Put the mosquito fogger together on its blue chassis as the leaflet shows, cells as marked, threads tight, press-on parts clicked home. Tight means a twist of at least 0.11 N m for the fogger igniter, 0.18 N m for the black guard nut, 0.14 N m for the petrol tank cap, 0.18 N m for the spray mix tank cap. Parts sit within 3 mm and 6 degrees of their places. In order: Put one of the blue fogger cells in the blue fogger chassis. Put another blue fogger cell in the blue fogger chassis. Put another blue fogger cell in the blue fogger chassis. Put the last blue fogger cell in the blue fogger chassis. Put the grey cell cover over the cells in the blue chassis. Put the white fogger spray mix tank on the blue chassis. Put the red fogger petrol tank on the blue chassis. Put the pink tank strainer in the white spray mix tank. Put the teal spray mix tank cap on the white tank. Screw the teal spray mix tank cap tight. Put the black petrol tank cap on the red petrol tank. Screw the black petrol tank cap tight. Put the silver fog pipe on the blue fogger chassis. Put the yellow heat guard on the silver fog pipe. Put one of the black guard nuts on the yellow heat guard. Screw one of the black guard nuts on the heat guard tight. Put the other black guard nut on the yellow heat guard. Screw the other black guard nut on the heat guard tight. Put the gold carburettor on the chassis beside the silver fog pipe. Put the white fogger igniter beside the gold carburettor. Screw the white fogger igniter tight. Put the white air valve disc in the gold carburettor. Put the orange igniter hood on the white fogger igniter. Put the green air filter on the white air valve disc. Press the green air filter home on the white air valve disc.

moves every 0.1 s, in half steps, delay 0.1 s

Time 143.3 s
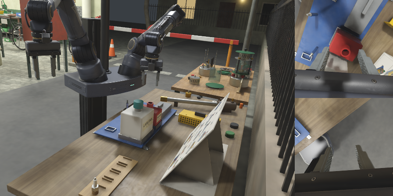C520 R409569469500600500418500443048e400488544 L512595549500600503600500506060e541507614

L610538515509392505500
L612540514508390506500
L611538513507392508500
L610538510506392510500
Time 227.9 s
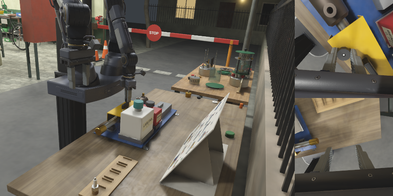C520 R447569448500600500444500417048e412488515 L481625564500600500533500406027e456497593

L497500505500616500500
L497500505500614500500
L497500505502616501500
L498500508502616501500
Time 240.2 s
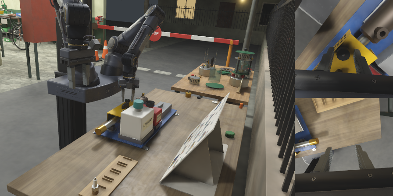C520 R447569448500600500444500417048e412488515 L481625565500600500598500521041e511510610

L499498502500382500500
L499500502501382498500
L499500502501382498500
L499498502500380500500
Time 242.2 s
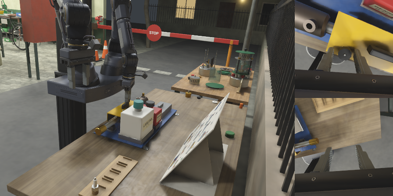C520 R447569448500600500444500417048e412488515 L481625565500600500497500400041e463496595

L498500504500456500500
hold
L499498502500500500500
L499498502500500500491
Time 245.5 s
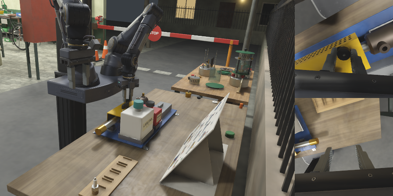C520 R447569448500600500444500417048e412488515 L481625565500600500588500547027e509508609

hold
hold
L500500504500540500491
L500500504500572500500
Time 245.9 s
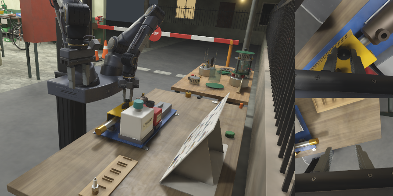C520 R447569448500600500444500417048e412488515 L481625565500600500596500526025e511510610

L501500503500558500500
hold
hold
L499500502500506500500
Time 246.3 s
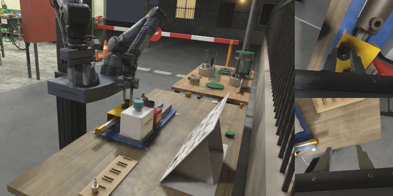C520 R447569448500600500444500417048e412488515 L481625565500600500600500494026e514512611

hold
hold
L499500502500504500516
hold
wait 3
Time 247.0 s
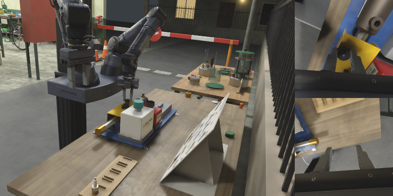C520 R447569448500600500444500417048e412488515 L481625565500600500600500493030e514512611

hold
hold
hold
L510474512500490500510
L525454525500474500500
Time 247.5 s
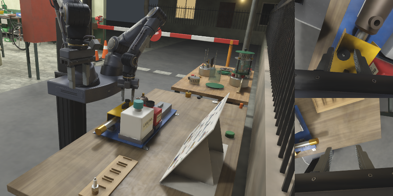C520 R447569448500600500444500417048e412488515 L481625565500600500600500492041e514512611

L557458550500444500500
L584482573500420500500
L599494586500408500500
L601498587500408500500
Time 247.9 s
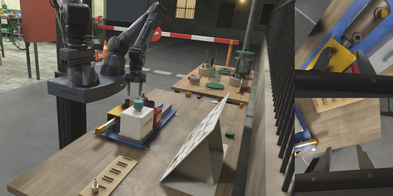C520 R447569448500600500444500417048e412488515 L493618574500600500596500529051e514505626

L603498588501406498500
L601500587501408498500
L602500585500408500500
L603498588500408500500
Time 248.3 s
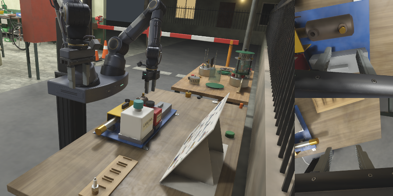C520 R447569448500600500444500417048e412488515 L512618590500600500562500578051e514500644

L603498588501408498500
L599500586501408498500
L599500586501408498500
L603500588500406500500
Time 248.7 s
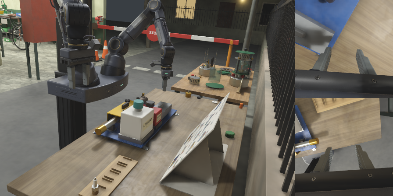C520 R447569448500600500444500417048e412488515 L537618610500600500490500599051e513500655

L603500588500406500500
L601502587502408501500
L601504587503408499500
L601506587501408498500
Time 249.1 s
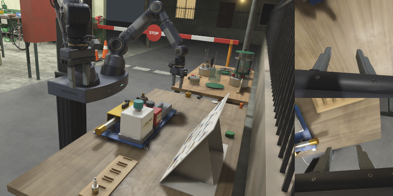C520 R447569448500600500444500417048e412488515 L559618628499600500428500570051e515503661

L601510587501408498500
L600512584501408498500
L602518585501406498500
L599526583500408500500
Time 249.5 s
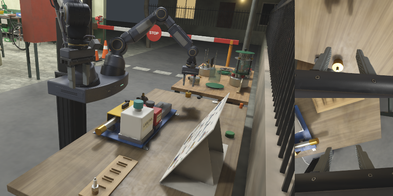C520 R447569449500600500444500417048e412488515 L578620645499600500401499516051e523512662

L593540580500408500500
L585552574501412498500
L560558549502428496500
L533554527501446498500
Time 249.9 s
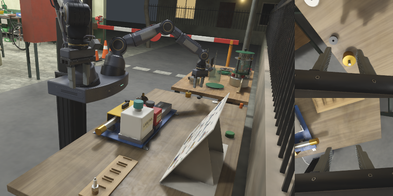C520 R447569449500600500444500417048e412488515 L601629663499600500417499444051e533531662

L512532511501472498500
L503510504
hold
hold
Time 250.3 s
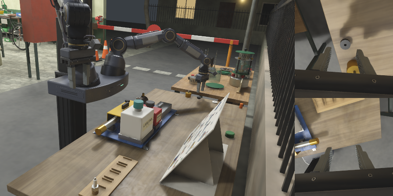C520 R447569449500600500444500417048e412488515 L606636667499600500434500425051e537541662

hold
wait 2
L496498498
hold
hold
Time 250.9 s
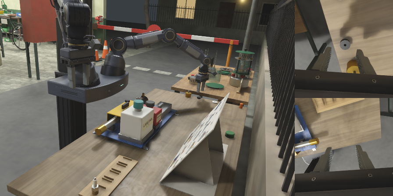C520 R447569449500600500444500417048e412488515 L606636667500600500433500425051e537540662

hold
L496532500
L496562500
L496564500
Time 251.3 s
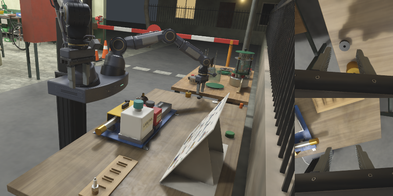C520 R447569449500600500444500417048e412488515 L605641666500600500433500426051e537542662

L500540500498498499491
L498520499
hold
hold
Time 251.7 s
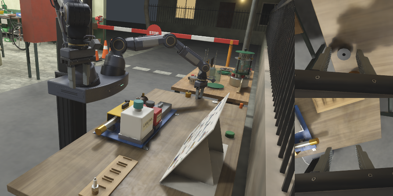C520 R447569449500600500444500417048e412488515 L605649666500600500434499425049e539549662

L497498501501500498491
hold
L497498501500500500491
hold
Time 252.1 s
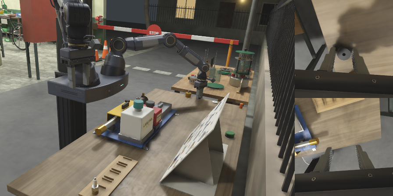C520 R447569449500600500444500417048e412488515 L605649666500600500434500425028e538548662

L498498499500500500491
hold
hold
hold
L488470489
